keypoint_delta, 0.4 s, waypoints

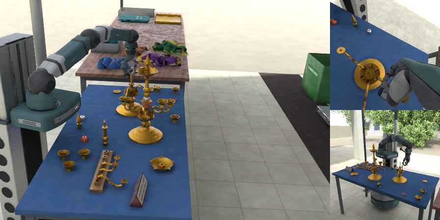R -151 736 2014, 53 81 -26, -79 58 19, 0, tips 18 37 106, 19 54 108, 6 45 63. Base. Camera 931, 2 42 91, 100 -4 0

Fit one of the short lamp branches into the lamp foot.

R502512501503497497496502500t502514492i503486490m500500500 B500500500
